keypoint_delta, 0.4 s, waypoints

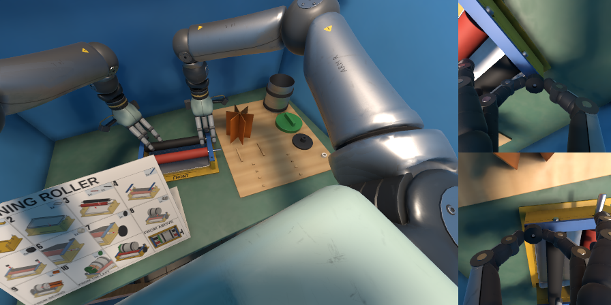R -95 493 490, 2 100 -3, 19 -4 -98, 20, tips 0 -22 145, 23 85 142, 0 16 146, -23 89 140. L -347 494 438, 5 100 -3, -86 6 50, 21, tips 0 21 144, 23 -86 141, 0 -18 146, -23 -85 142. Base. Head -27 54. Camera 1414, 0 81 59, 100 0 0

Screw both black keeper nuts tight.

R504500501514499480470501516t500513496i500493503m500483493r500494503 L505500503518499499462501489t500488496i500501500m500517494r500506503 B500500500
